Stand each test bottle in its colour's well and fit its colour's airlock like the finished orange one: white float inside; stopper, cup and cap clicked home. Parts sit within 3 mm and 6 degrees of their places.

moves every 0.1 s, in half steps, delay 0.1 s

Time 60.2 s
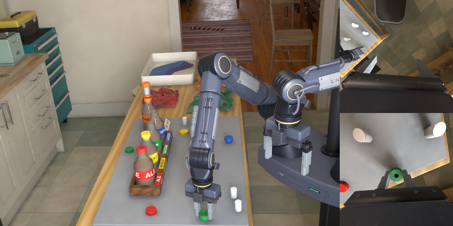C525 R515734537500600500587500451036e534618588 L571661496500600500563500422110e648593509

R489442526500504500500
R481426551500510500500
R473428569500514500500
R468432580500516500500
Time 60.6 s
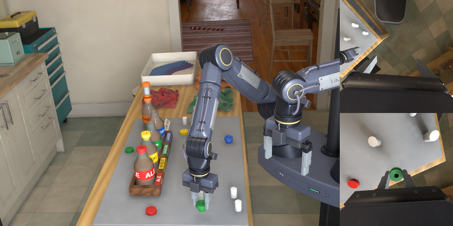C525 R512724542500600500585500448036e536612595 L571661496500600500563500422110e648593509

R466438586500518500500
R465444587501516498500
R462446591502516501500
R464448591502518501500
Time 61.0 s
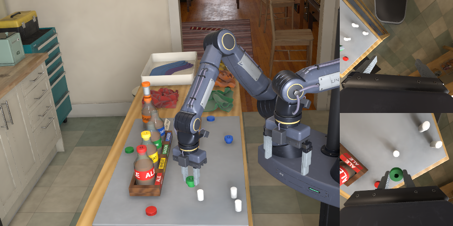C525 R505711560500600499578500438036e541604611 L571661496500600500563500422110e648593509

R463452593500518500500
R463456593500516500500
R461458594502516501500
R463462593502518501500
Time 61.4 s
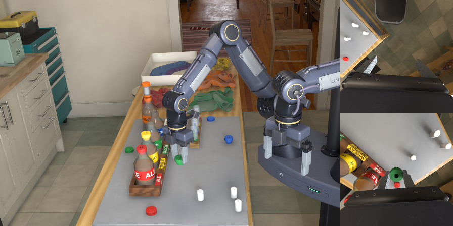C525 R496700580500600499570500428036e548600623 L571661497500600500563500422110e648593509

R463464595500518500500
R463466595500516500500
R459470598500516500500
R459474600500518500500
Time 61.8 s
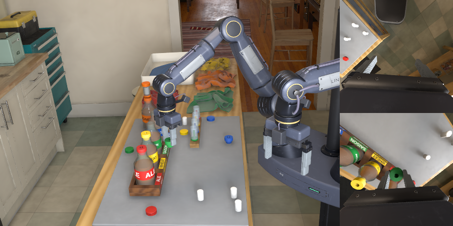C525 R488693600500600500560500420036e551599629 L571661497500600500563500422110e648593509

R459478600502518501500
R461482599502516501500
R461488599500516500500
R460496603500518500500
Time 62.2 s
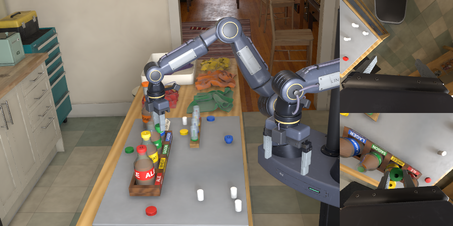C525 R478688621500600500550500413036e550600633 L571661497500600500563500422110e648593509

R463502595502516501500
R470506579501510503500
R479508556
R491504529
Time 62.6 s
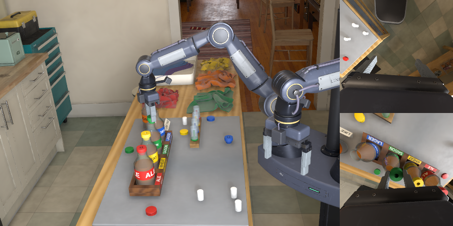C525 R470689641500600500540500408036e544605636 L571661497500600500563500422110e648593509

R497500510
R502498501
hold
hold
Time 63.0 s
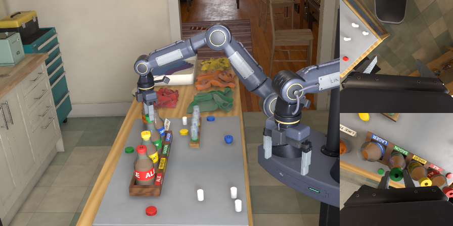C525 R468690645499600500540500408036e543606636 L571661497500600500563500422110e648593509

hold
hold
hold
R503496497
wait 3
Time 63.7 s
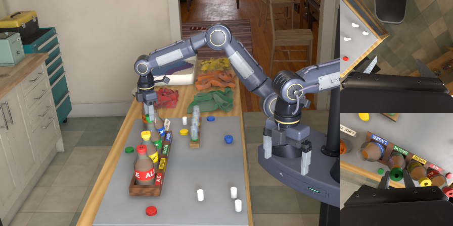C525 R468689645499600500540500408036e543606636 L571661497500600500563500422110e648593509

R504504499
R504510499
R503518499
R502522501
R504524501
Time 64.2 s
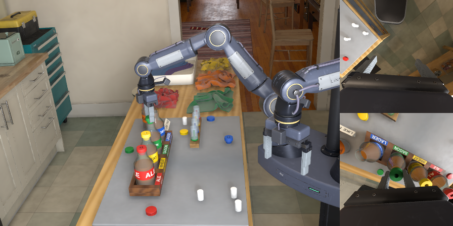C525 R468692644499600500540500408036e542606636 L571661497500600500563500422110e648593509

R504524501
R504524499
R504528501
R504530501
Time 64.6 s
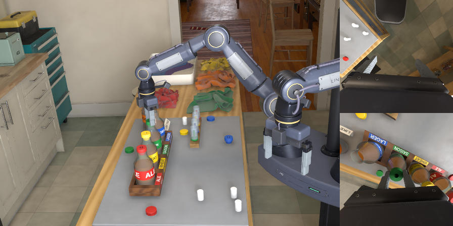C525 R468695645499600500540500408036e541607636 L571661497500600500563500422110e648592509

hold
R504530501499502496500
hold
hold
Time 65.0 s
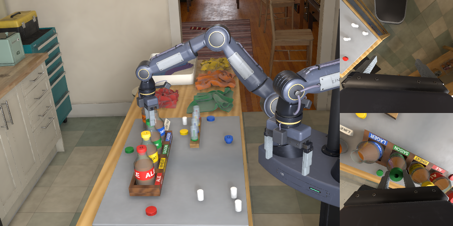C525 R468695645498600500540501408036e541607636 L571661496500600500563500422110e648593509

R504512499
R503498499
R503496499
R504494499
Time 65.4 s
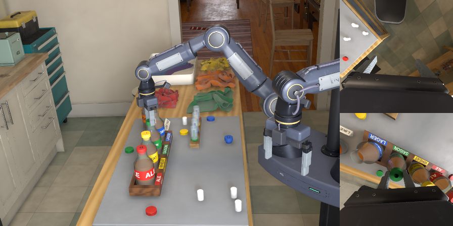C525 R468695644499600500539500408036e541607636 L571661497500600500563500422110e648593509

hold
hold
R504498499500500500518
hold
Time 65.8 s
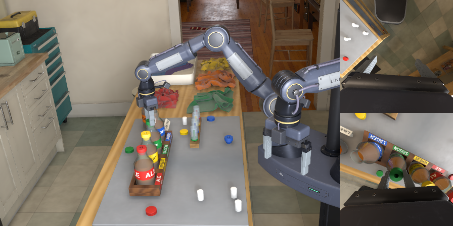C525 R468695644500600500539500408035e541607636 L571661497500600500563500422110e648593509

R503500499
hold
hold
hold
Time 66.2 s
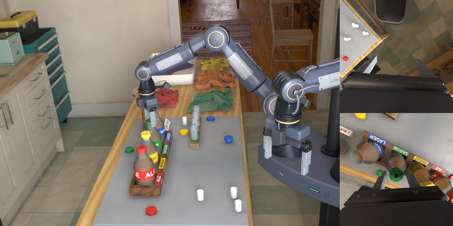C525 R468696644500600500539500408053e541607636 L571661497500600500563500422110e648593509

hold
hold
R513472504
R528450511
R557456525
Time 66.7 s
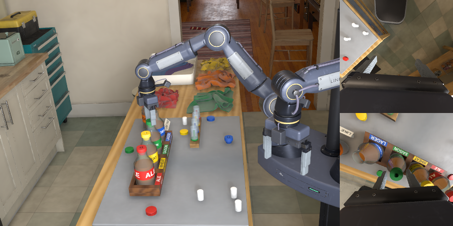C525 R470692645500600500539500408053e542606636 L571661497500600500563500422110e648593509

R583484536
R596510542
R596526542
R590540540
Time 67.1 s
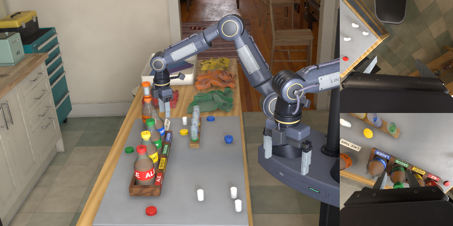C525 R487691653499600500539500408053e555599639 L571661497500600500563500422110e648593509

R584548538
R583556536
R579558534
R570554529
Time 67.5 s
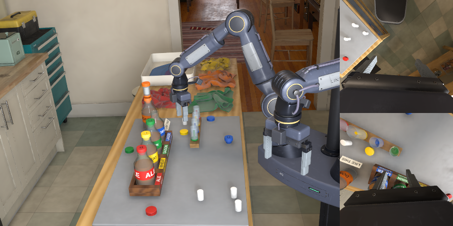C525 R504702661500600500539500408053e563596640 L571661497500600500563500422110e648593509

R555546524
R533528515
R515510505
hold
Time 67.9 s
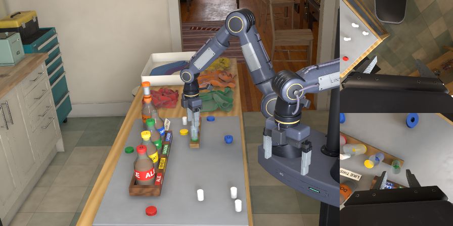C525 R514710665500600500539500408053e564596641 L571661497500600500563500422110e648593509

hold
R502498501
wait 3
R502516501
R502536501500498500500
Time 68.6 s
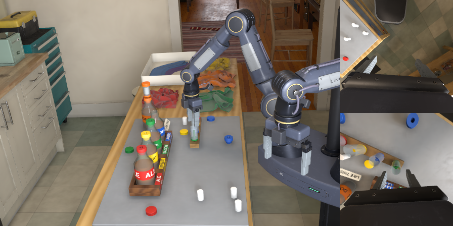C525 R514710665500600500539500408053e564596641 L571661497500600500563500422110e648593509

R502548501
R502548501
R504540501
R504530499500500500500
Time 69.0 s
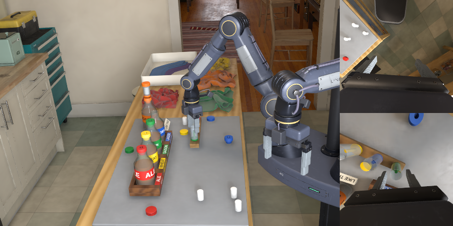C525 R514719665500600500540500408053e557599643 L571661497500600500563500422110e648593509

R503514499
hold
hold
R502496501500500500464
hold
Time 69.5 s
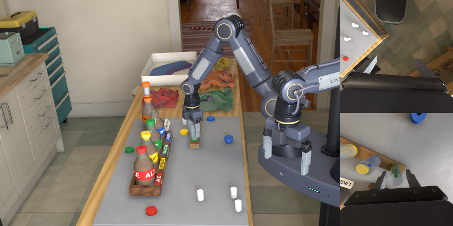C525 R514724665500600500540500408053e554601644 L571661497500600500563500422110e648593509

hold
hold
hold
hold
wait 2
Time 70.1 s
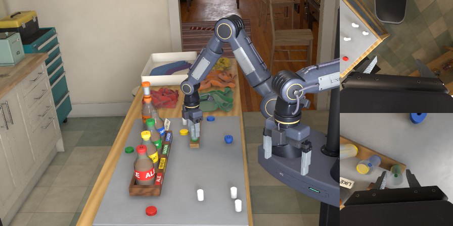C525 R514723665500600500540500408048e554601644 L571661497500600500563500422110e648593509

hold
hold
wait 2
R502472501
R499442497
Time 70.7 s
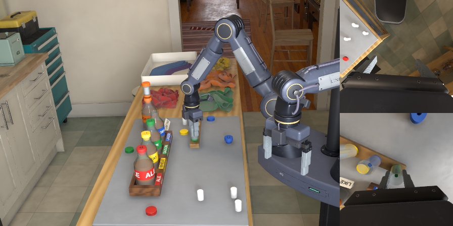C525 R514723665500600500540500408033e554601644 L571661497500600500563500422110e648593509

R488418492
R473410487
R459410482
R452412478
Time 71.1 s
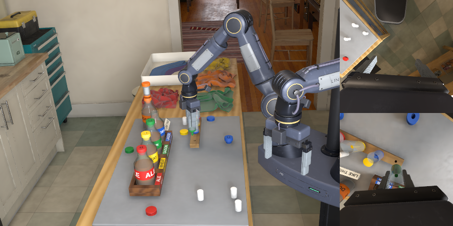C525 R511709664500600500540500408033e563596641 L571661497500600500563500422110e648593509

R449420475
R445424474
R442428472
R437432469
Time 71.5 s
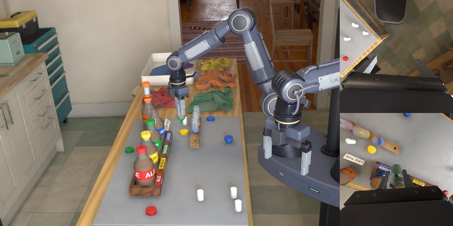C525 R499691659500600500540500408033e565595640 L571661497500600500563500422110e648593509

R431440467
R425450465e452520499
R419464463
R421480464
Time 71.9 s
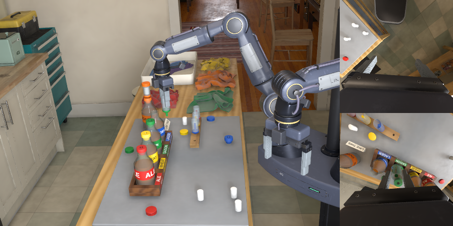C525 R484678651501600500540500408033e558598639 L571661497500600500563500422110e648593509

R435494468
R455502477
R478502489
R493500496
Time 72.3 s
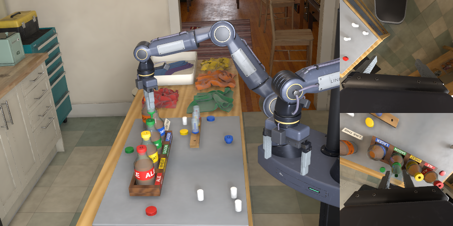C525 R469676645501600500540500408033e546604637 L571661497500600500563500422110e648592509

hold
hold
hold
R504504499
R504510499
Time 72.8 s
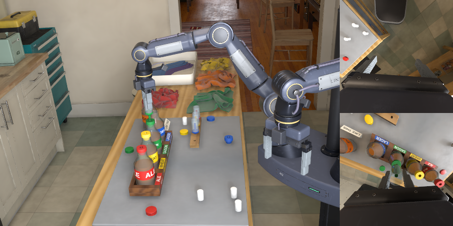C525 R468676644500600500540500408033e545604637 L571661497500600500563500422110e648592509

R502518501
R502526501
R504530499
R502530501
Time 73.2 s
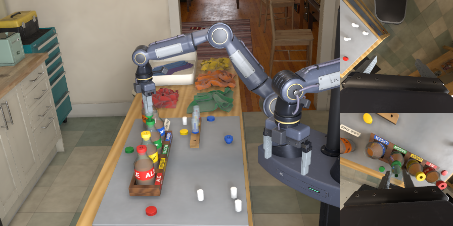C525 R468680644501600500540500408033e544605637 L571661497500600500563500422110e648592509

R502528501
R501534503
R501536503
hold
